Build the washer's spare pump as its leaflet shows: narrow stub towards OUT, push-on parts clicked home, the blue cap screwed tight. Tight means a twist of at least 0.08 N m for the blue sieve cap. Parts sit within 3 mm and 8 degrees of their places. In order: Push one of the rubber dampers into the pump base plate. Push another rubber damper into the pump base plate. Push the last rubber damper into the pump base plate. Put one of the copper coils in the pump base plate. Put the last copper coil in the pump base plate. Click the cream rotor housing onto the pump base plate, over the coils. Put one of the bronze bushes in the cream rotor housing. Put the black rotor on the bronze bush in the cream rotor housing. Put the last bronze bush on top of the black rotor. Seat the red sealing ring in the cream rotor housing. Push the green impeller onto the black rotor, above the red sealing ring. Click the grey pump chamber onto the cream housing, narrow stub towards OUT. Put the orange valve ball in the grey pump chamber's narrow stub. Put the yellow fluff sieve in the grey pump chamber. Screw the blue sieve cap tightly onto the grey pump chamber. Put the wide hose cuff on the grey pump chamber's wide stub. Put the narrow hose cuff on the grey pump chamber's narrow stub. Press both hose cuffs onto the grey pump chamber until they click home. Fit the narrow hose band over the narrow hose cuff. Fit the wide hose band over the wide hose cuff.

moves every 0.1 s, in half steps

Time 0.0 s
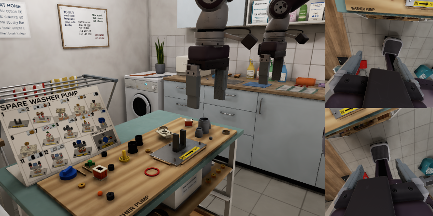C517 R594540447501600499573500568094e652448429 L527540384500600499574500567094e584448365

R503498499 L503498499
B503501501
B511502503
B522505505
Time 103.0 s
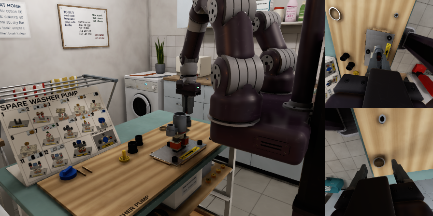C517 R582612521501600499424501564072e583484519 L531580488499600500576500435014e537473440

R501518498500500500484 L502508497
R501536498 L502516497
R501530498 L499516497
R501516498 L499510497
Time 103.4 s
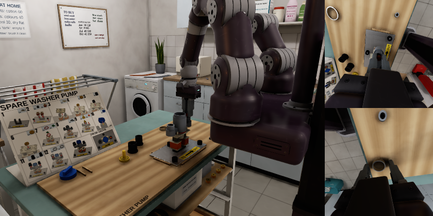C517 R582618521501600498424502564056e582490521 L531584488500600499576500435014e537474441

R500506496 L500508496
R500500496 L502506497
hold
hold
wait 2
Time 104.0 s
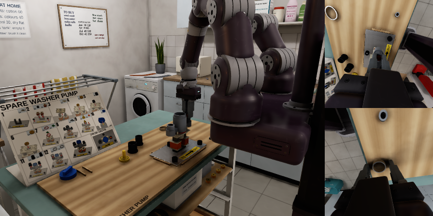C517 R582618521501600499423501564056e582491522 L531585488499600500576500435014e537475442

R501498498500500500468 L499500497501500498522
hold
R499498497
hold
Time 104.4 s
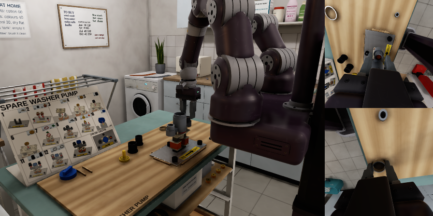C517 R583618521501600499424501564037e582491522 L531585488500600500576500435036e537475442

R499490497 L501490498
R501478498 L501476498
R486460488 L492454491
R458444469 L475430484
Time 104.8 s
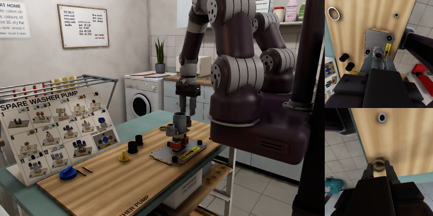C517 R581614520500600499423501564037e581486519 L530580488500600500576500435036e537472439

R438434456 L453432473
R433432453 L431456463
R451448465 L418478458
R478476485 L413488458499500502500
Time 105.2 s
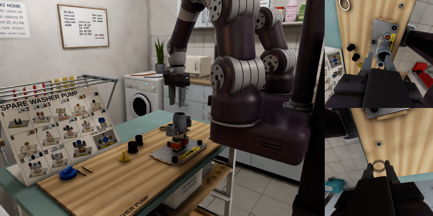C517 R568600512501600499424501564037e574474505 L516569481501600500576500435036e532466432

Re486494508 L415502459
Re487498515 L420520462
Re487498515 L425536462
Re486496517 L428550461
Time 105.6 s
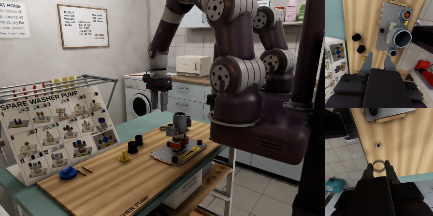C517 R568600512501600499424501564037e574473504 L498573474501600500576499435036e522468429

Re486498517 L429558462
Re486498517 L430560465
Re486498517 L432562466
Re486498517 L433562464
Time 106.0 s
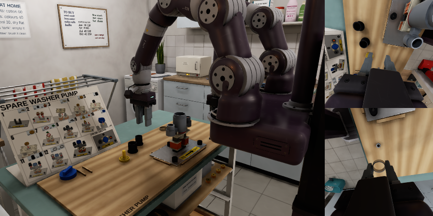C517 R568600512501600499424501564037e574473504 L482586467501600500576499435036e511476431

Re486498517 L433564464
Re486498517 L433564464
Re486498517 L440558468
Re486498517 L450546474
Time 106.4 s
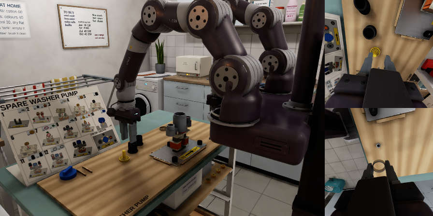C517 R567600512501600499424501564037e574473504 L468600460501600500576499435036e499488431

Re486498517 L469530482
Re486498517 L487514490
Re486498517
Re486498517
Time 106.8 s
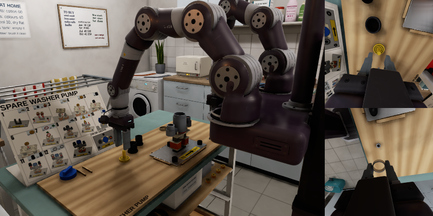C517 R568600512501600499424501564037e574473504 L464604458501600500576499435036e496491430

R501498498 L502498501
Re486498517
Re486498517
Re486498517
Re486498517
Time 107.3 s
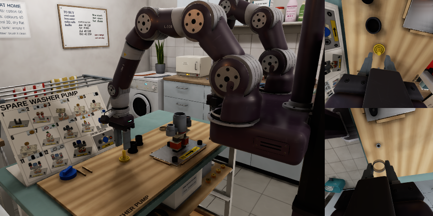C517 R567600512501600499423501564037e574473504 L464604459500600500576500435036e496491430

R503500499 L502498501
Re486498520
R502498501 L503498499
Re487496518
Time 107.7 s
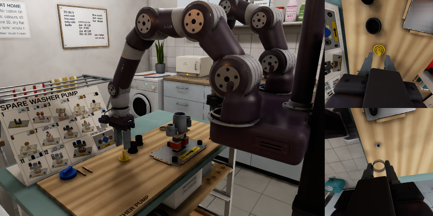C517 R568600512501600499423501564037e574473504 L464604459500600500576500435036e496491431

Re486498517
hold
hold
L503516499
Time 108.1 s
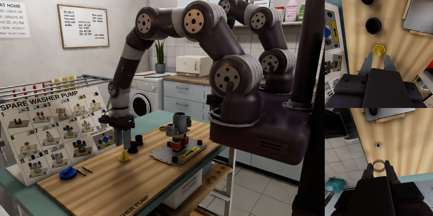C517 R568600512501600499423501564037e574473505 L464605459500600500576500435036e496491431

L503532502
L503528502
L503518499
hold
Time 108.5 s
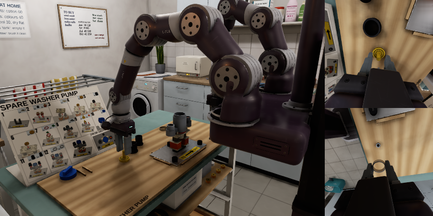C517 R568600512501600499424501564037e574473505 L464611459500600500576499435036e495496432

hold
hold
hold
L501498498500500500471
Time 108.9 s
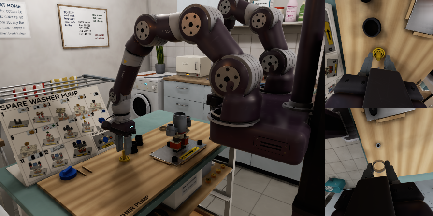C517 R568600512501600499424501564037e574473505 L464610459500600500576500435036e495496432

hold
hold
hold
L501496498
L501486498
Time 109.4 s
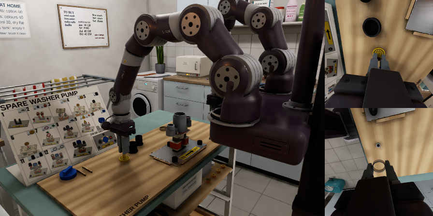C517 R568600512501600499424501564037e574473504 L464610459500600500576500435011e495496432

L506470501
L527448509
L549432514
L559426517
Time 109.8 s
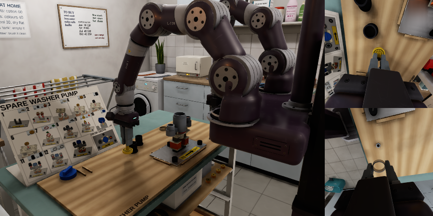C517 R568600512501600499424501564037e574473505 L469600461499600500576501435011e500487431

L561426518
L561426518
L561426518
L564428518
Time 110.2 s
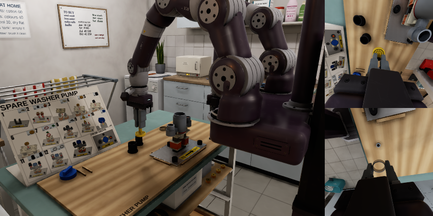C517 R568600512501600499424501564037e574473505 L482584465499600500576501435011e512474429

L564428518
L565428519
L567430519
L569434520
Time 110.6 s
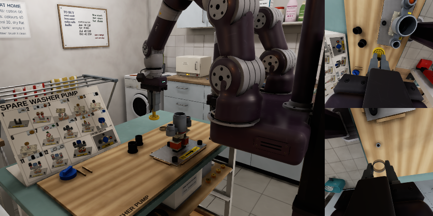C517 R568600512501600499424501564037e574473505 L496568469499600500576501435011e524464425

L572446522
L580476525
L584506527
L572520522
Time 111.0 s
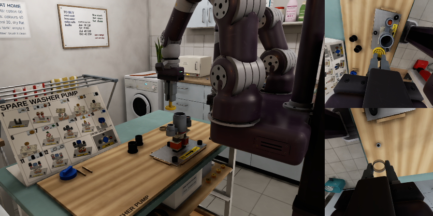C517 R568600512501600499424501564037e574473505 L513563474499600500576501435011e532461424

L556520515
L533510507
L512502500
hold
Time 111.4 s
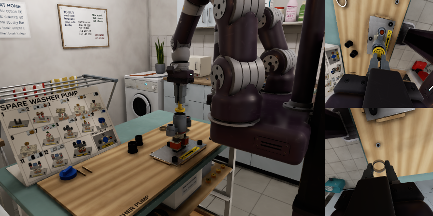C517 R568600512501600499423501564037e574473504 L521565477500600500576500435011e535462426

hold
hold
hold
L501506498
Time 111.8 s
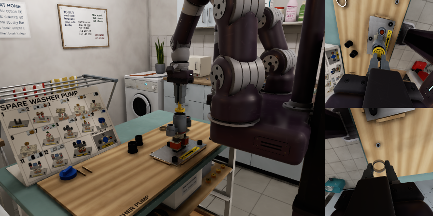C517 R568600512501600499423501564037e574473505 L521566477500600500576500435011e535462426

L501514498
L501516498
L502514497
L502520497
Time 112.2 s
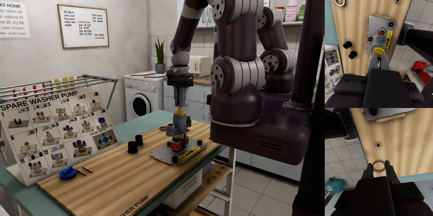C517 R568600512501600499424501564037e574473505 L521570477500600500576500435011e534463428

L499526497
L499528497
L501528498
L501520498
